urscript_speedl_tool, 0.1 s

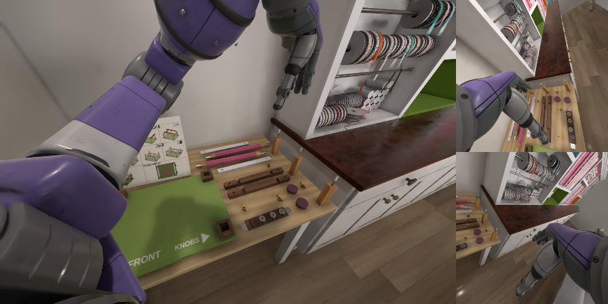R 380 92 71, 0 100 0, 65 0 76, 96, tips 15 -12 123, 21 106 124, 4 106 125, -13 107 122. L 125 93 302, 0 100 0, -65 0 -76, 96, tips 15 12 123, 21 -106 124, 4 -106 125, -13 -107 122. Base. Head 40 38. Camera 1340, 0 61 79, 100 0 0

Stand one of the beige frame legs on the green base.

speedl(in_tool([0.000, 0.000, 0.000, 0.00, 0.00, 0.00]), a=5) # right
rq_move(0) # right
set_thumb([0.000, 0.000, 0.000]) # right
set_index([0.000, 0.000, 0.000]) # right
set_middle([0.000, 0.000, 0.000]) # right
set_ring([0.000, 0.000, 0.000]) # right
speedl(in_tool([0.000, 0.000, 0.000, 0.00, 0.00, 0.00]), a=5) # left
rq_move(0) # left
set_thumb([0.000, 0.000, 0.000]) # left
set_index([0.000, 0.000, 0.000]) # left
set_middle([0.000, 0.000, 0.000]) # left
set_ring([0.000, 0.000, 0.000]) # left
set_base([0.014, -0.032, 0.15])
set_head([0.00, 0.00])
